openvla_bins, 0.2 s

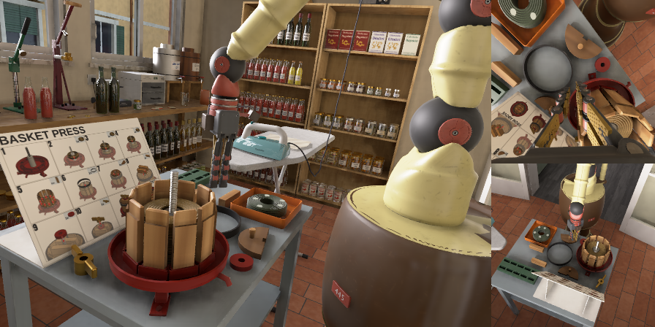R -73 39 816, -12 95 28, 40 30 -86, 13. Base. Camera 460, 11 -95 -29

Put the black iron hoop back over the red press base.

133 161 144 128 129 128 25 128 128 128
